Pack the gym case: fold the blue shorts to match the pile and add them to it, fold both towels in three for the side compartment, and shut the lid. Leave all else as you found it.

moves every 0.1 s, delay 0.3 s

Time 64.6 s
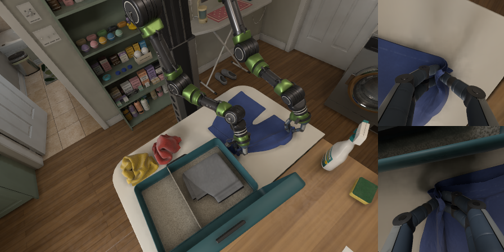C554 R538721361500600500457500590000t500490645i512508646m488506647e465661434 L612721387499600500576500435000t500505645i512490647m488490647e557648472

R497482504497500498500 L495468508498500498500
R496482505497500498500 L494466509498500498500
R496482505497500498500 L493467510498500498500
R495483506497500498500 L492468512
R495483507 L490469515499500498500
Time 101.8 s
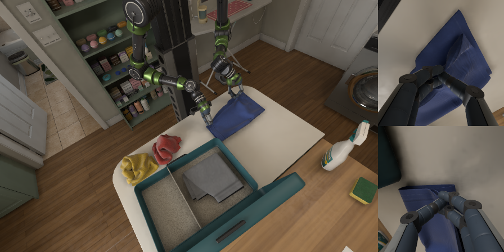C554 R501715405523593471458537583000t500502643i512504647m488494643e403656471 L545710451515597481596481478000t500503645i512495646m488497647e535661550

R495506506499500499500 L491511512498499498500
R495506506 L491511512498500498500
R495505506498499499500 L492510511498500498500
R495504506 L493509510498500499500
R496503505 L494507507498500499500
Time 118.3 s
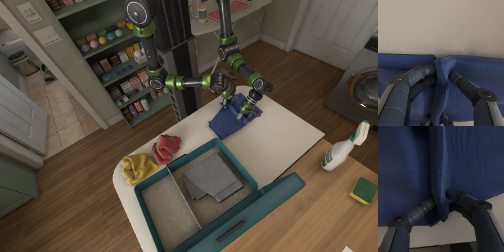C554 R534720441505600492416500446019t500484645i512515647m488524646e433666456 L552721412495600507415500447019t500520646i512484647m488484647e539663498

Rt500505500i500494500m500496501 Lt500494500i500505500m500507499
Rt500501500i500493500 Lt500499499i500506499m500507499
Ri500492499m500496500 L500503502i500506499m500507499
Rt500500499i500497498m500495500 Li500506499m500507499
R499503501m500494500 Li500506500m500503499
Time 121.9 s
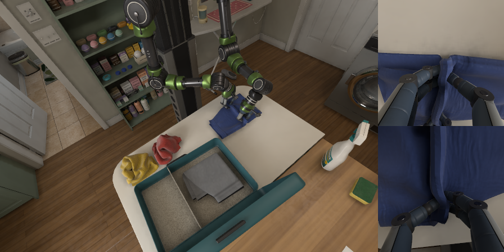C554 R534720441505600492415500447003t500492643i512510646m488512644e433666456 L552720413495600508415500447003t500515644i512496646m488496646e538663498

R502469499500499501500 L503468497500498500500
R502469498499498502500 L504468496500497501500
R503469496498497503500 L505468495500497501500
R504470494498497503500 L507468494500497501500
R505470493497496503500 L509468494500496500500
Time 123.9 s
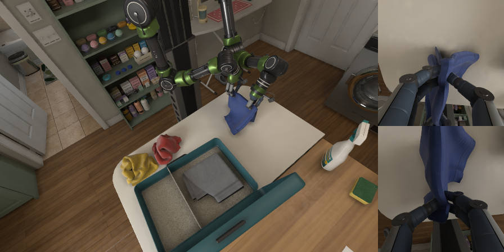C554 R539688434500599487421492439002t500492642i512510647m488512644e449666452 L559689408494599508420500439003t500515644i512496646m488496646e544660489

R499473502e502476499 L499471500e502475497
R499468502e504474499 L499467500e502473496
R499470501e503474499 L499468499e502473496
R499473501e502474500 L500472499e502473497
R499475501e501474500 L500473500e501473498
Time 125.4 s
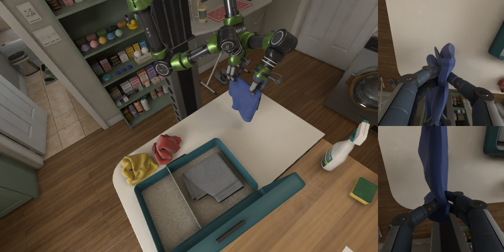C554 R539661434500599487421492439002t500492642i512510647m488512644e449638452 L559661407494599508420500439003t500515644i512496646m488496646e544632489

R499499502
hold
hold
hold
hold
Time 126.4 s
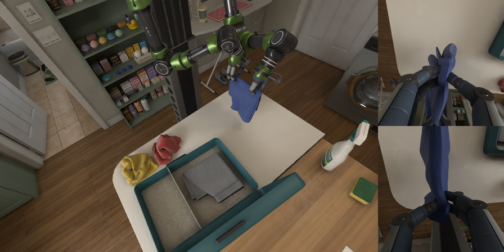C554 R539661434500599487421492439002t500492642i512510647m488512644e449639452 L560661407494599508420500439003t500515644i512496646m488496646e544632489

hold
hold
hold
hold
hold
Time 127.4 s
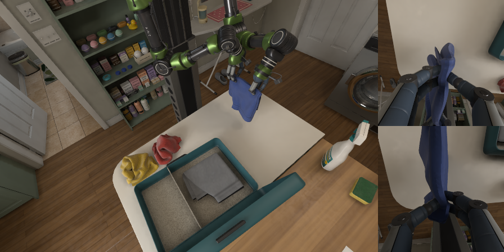C554 R539661434500599487421492439002t500492642i512510647m488512644e449639452 L560661407494599508420500439003t500515644i512496646m488496646e544632489

hold
hold
hold
hold
hold
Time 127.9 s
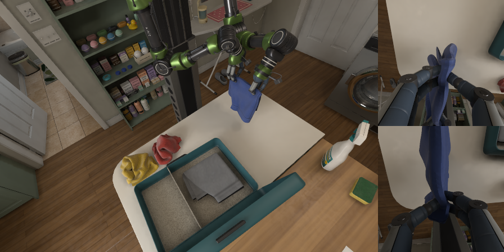C554 R539661434500599487421492439002t500492642i512510647m488512644e449639452 L560661407494599508420500439003t500515644i512496646m488496646e544632489

hold
hold
hold
hold
hold
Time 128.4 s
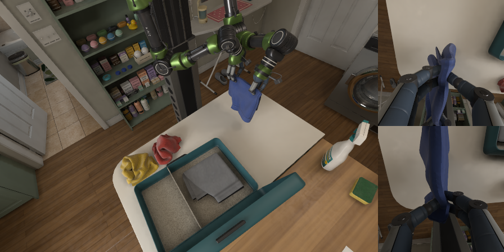C554 R539661434500599487421492439002t500492642i512510647m488512644e449639452 L560661407494599508420500439003t500515644i512496646m488496646e544632489

hold
hold
hold
hold
hold
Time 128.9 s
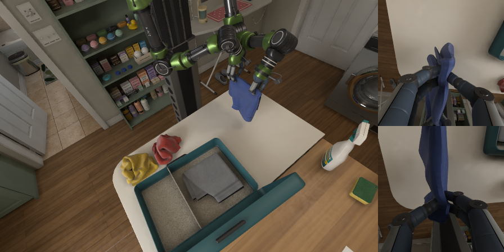C554 R539661434500599487421492439002t500492642i512510647m488512644e449639452 L560661407494599508420500439003t500515644i512496646m488496646e544632489

R501500498499498501500 L503498498500498501500
R503499495498497502500 L506498496500496501500
R506499489496494504500 L512498492499493501500
R509499485495492505500 L516498490499491500500
R511499481493489507500 L521498487498489500500
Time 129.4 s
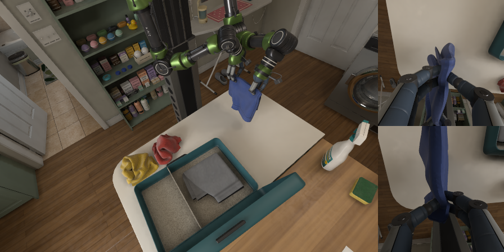C554 R539661434499599487422491438002t500492642i512510647m488512644e450638451 L560661407493599508421500439003t500515644i512496646m488496646e544632488

R513499478492487508500 L523497486498487500500
R513498476492486509500 L524497485498486500500
R513498474492486508500 L524496486498486500500
R513497474491486507500 L523496486498486500500
R514498474491486506500 L523496487497485500500
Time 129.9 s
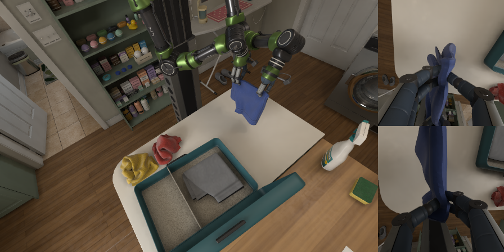C554 R544660424492597476435476428002t500492642i512510647m488512645e461637448 L569661401491599505433498426003t500515644i512496646m488496646e548630485

R513497473490486505500 L523496487497485500500
R513497472490486504500 L523495488496485500500
R513496471490485503500 L523495488496486500500
R513496470490485503500 L523495489495486500500
R513495469490485502500 L522494489496486500500
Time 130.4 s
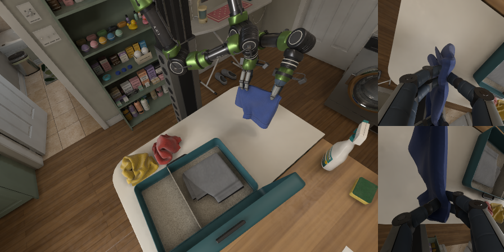C554 R550659413489592463451462421001t500493642i512510647m488512645e472634444 L578659395490600500449495414002t500515644i512496646m488496646e552628482

R513495470490485502500 L521494490496486500500
R513495471490485502500 L520494491496486500500
R513495472490485502500 L518494492496486500500
R514494473491484502500 L516494493495486500500
R514495474492484501500 L515493494495485499500
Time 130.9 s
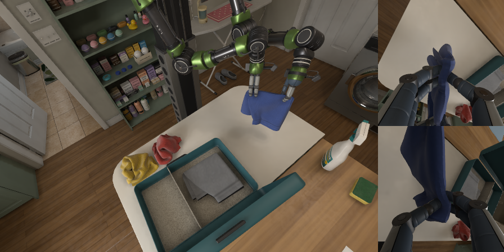C554 R556658399495585448471449419001t500493642i512510647m488512645e477631441 L588657390490599492468490406002t500515644i512496646m488496646e555626481

R514494474494483500500 L514494496496485498500
R514494475495482499500 L512493496496486498500
R514493475496482499500 L511493496496486498500
R514493476496482498500 L511493496496486498500
R513493477497483498500 L510493497496486498500
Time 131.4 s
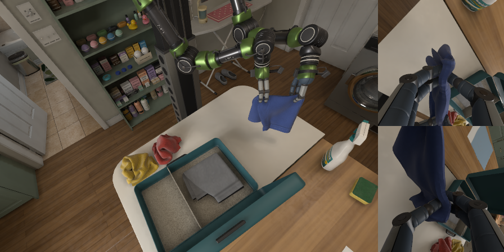C554 R563656387508579439491439421000t500494642i512510647m488512645e481629437 L596655386493599484489484402002t500515644i512496646m488497646e555627482

R513493478497483498500 L510493498495486498500
R513493478496482499500 L509492498495486497500
R513493479496482499500 L508493499496486497500
R512493481496484499500 L506493499496487498500
R511493483497486499500 L504493500497489498500
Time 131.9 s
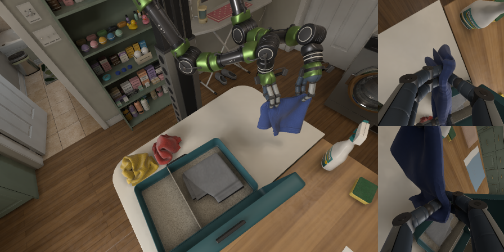C554 R570653376526575439511435424000t500494641i512510647m488512645e484626433 L601652384500597477509477403001t500515644i512496646m488497646e554628484

R508494487498489499500 L503494500497491499500
R505495491499492499500 L501496501498493499500
R502497496499495499500
R500499499
hold
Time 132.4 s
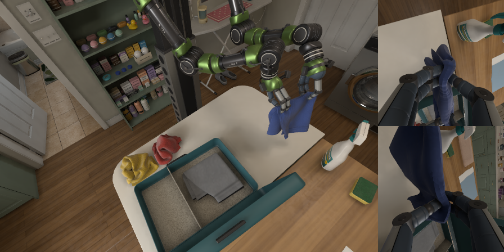C554 R575650368540572443526432432000t500494641i512510647m488512645e486624428 L604650383507596473525472407001t500515644i512496646m488497646e552629485

hold
hold
hold
L499498501
R498498501
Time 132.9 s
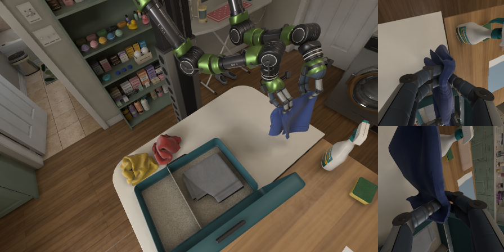C554 R576650367542571444528431433000t500494641i512510647m488512645e486624428 L605650383508596472527471408001t500515644i512497646m488497646e552629485

hold
hold
R498499501
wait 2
B500498500
B500492500
B500483500
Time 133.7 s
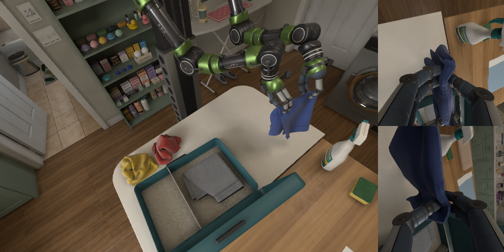C554 R576650367542571444528431433000t500494641i512510647m488512645e486624428 L605650384508596472527471408001t500515644i512497646m488497646e552629485

B500474500
B500465500
B500457500
B500450499
B500445499
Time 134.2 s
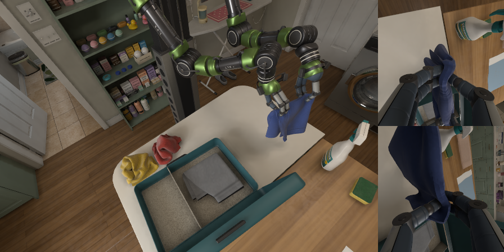C554 R568650362542571444528431433000t500494641i512510647m488512645e477624422 L597650378507596472527471408001t500515644i512497646m488497646e544629479

B500440500
B500436500
B500433500
B500432499
B500431500
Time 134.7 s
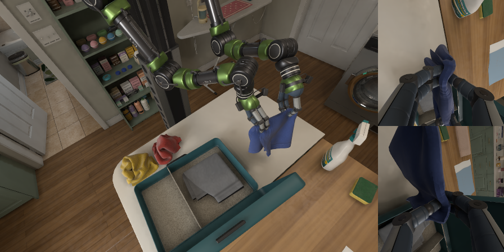C554 R544650343542571444528431433000t500494641i512510647m488512645e454624404 L573650359507596472527471408001t500515644i512497646m488497646e520629461

B500432500
B500434500
B500438499
B500442499
B500447500
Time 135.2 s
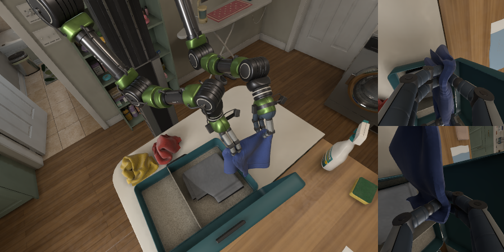C554 R515650321542571444527431433000t500494641i512510647m488512645e425624382 L543650337508596472527471408001t500515644i512497646m488497646e491629439

L501499503 B500454500
B500462500
B500470499
B500478500
B500486500
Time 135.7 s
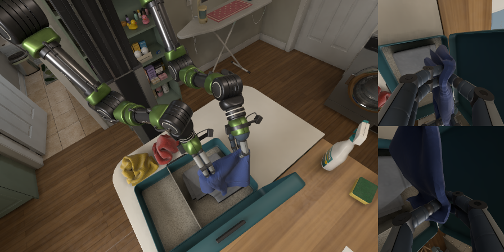C554 R493650304542571444527431433000t500494641i512510647m488512645e404624366 L522650320508596473527472408001t500515644i512497646m488497646e470629423

hold
hold
hold
hold
hold
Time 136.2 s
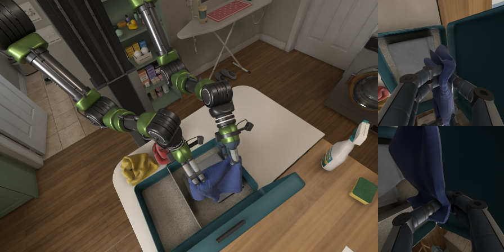C554 R488650300542571444527431433000t500494641i512510647m488512645e399624362 L517650317508596473527471408001t500515644i512497646m488497646e465629419

hold
hold
hold
hold
hold
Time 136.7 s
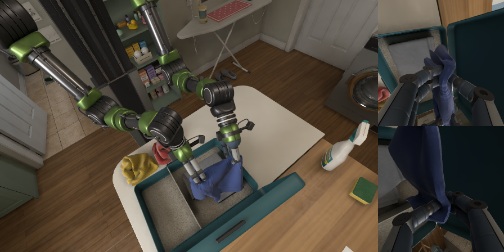C554 R488650300542571444527431433000t500494641i512510647m488512645e399624362 L517650317508596472527471408001t500515644i512497646m488497646e465629419

hold
hold
hold
hold
hold
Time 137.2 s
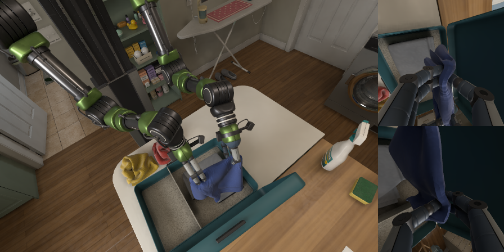C554 R488650301542571444527431433000t500494641i512510647m488512645e399624362 L517650317507596472527471408001t500515644i512497646m488497646e465629419

hold
R499499501
R500501501 L500502501
R502504500501499501500 L502505501
R505509500502499502500 L505509501501499500500
R507513499503499503500 L507512500
R508517499504499503500 L508516500501498501500
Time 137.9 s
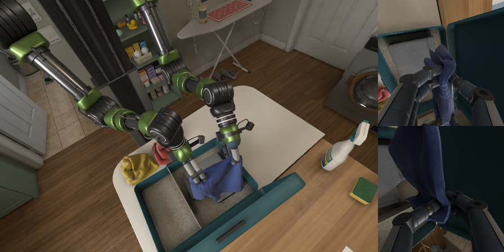C554 R489651301541572444528431433000t500494641i512510647m488512645e399624362 L518651317508596472527471408001t500515644i512497646m488497646e465629419

R509518498504499503500 L509519500501498501500
R508520499505498504500 L508521500501498501500
R508520499505498504500 L508521500501498500500
R505521499505498504500 L506521500501498500500
R504521498505499504500 L504521500501498500500
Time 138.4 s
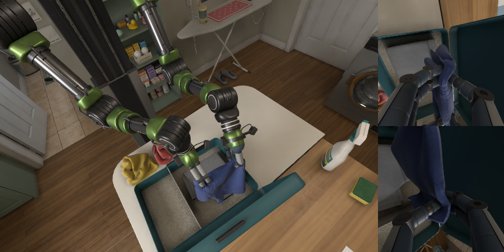C554 R493658300539577449532437429000t500494641i512510647m488512645e403620359 L521658317507596474529474408001t500515644i512497646m488497646e466628418

R502522498505499504500 L502522499
R501522498505499503500 L501523499
R499524499505500503500 L500524499t500469482
R499524499505500503500 L500525499
R499524499505500503500 L500525500
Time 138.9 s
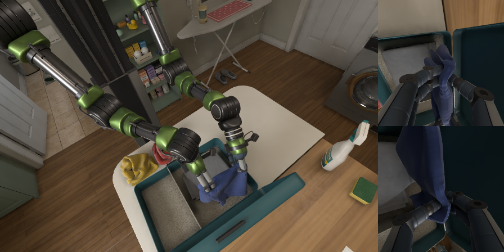C554 R495669299535583456537445425000t500494641i512510647m488512645e408616356 L524668316507597476531475408001t500515644i512497646m488497646e467628418

R500522499505500503500 L500523500
R499520500505500503500 L499521501
R498518501504500503500 L498519502
R495516505503499502500 L495516506499500500500
R492513510 L492514511
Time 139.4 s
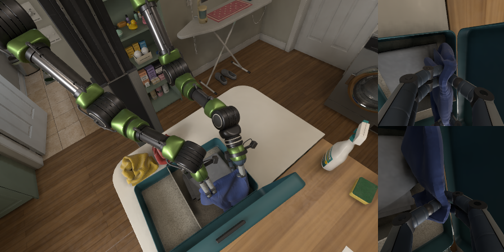C554 R496680298531587462539452421000t500494641i512510647m488512645e412610351 L524679315507597476531475408001t500515644i512497646m488497646e467628418

R488512516501500501500 L489511516498500499500
R485511521501500501500 L487510520498500498500
R485511522 L485511522
R485511521 L486512521498500499500
R487512519501500500500 L487513519
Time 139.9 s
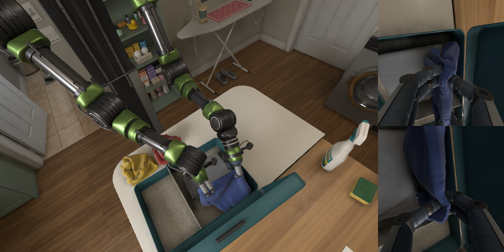C554 R493686303529589465540456420000t500494641i512510647m488512645e411612353 L521686320508596474531473409001t500515644i512497646m488497646e463631423

R488513517502500501500 L489514518498499499500
R488514516 L489514516
R489514515502500501500 L489514516499500499500
R489514515 L490513515499500499500
R491512513 L491512514499500499500
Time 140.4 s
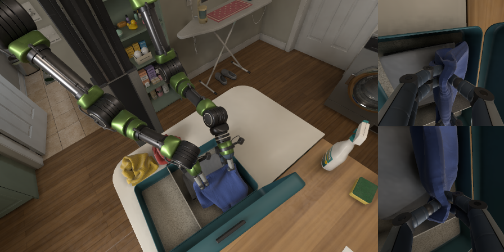C554 R488692311528590467540458419000t500494641i512510647m488512645e405619358 L516692328509596472531471409001t500515644i512497646m488497646e458635432

R492510510501500501500 L493510511
R494506507 L495506507499500499500
R496503504 L497503504
L498501502
hold
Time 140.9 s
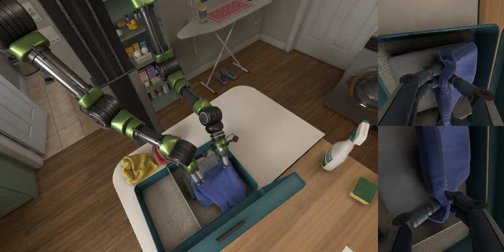C554 R484697316527591468541459418000t500494641i512510647m488512645e402622361 L513697334510595471530469410001t500515644i512497646m488497646e454637437

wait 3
R498500502 L499500503
R498502505501499500500 L498502505499500500500
R497505508502499501500 L498505508
R495507511 L497507511498499500500
R494509513503500502500 L495509514
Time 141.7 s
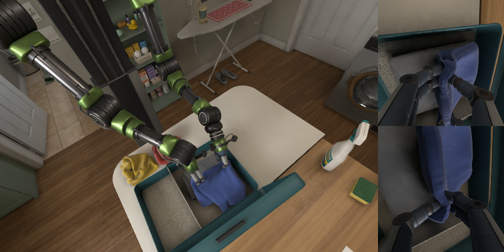C554 R484698317527591469541460418000t500494641i512510647m488512645e402622362 L512698334510595470530469410001t500515644i512497646m488497646e454637438

R493511515503500502500 L494511516498500499500
R492511516504500502500 L493511516498500499500
R492511516503500502500 L492512517498500499500
R491510516504500503500 L492510516498499499500
R490510515504500503500 L491510517498500498500
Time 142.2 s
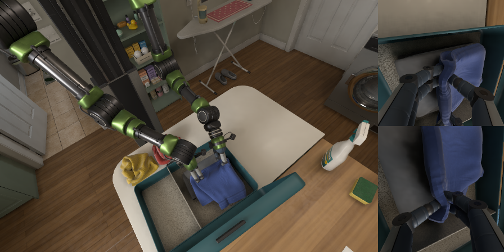C554 R482703323525593473542464417000t500494641i512510647m488512645e401623363 L511703340511594468530466411001t500515644i512497646m488497646e451638443

R490509514504499503500 L491509515
R491507512504499502500 L491508513498500499500
R492505510503500502500 L493506510
R493504507503500501500 L494504507
L496502504499500499500
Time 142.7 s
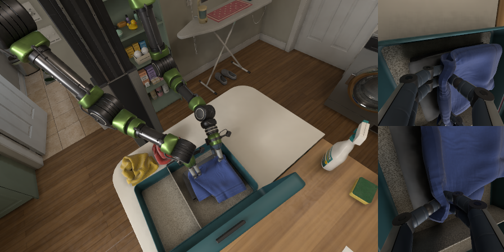C554 R479707330521595478544471415000t500494642i512510647m488512644e401624364 L507707347512593465529463412001t500515644i512497646m488497646e446639449

hold
hold
hold
hold
hold
